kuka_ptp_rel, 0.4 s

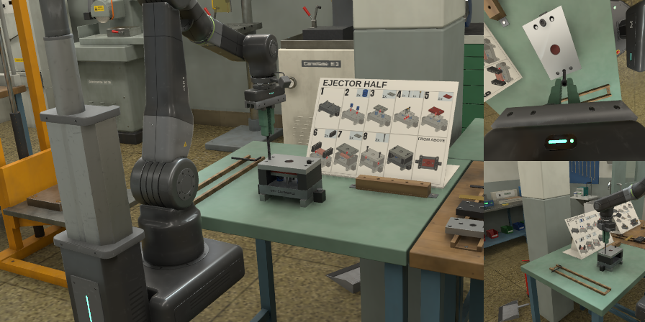R joints -5 18 95 0 67 -71, 459 -34 189, -1 0 -100, -97 26 1, 11. Torso joints 456. Base. Camera -932 -913 652, 78 54 -31, 55 -83 -8

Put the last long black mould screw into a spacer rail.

PTP_REL {A1 0.03, A2 0.79, A3 0.83, A4 0.00, A5 -1.62, A6 -0.02}
GRIP(0.0)
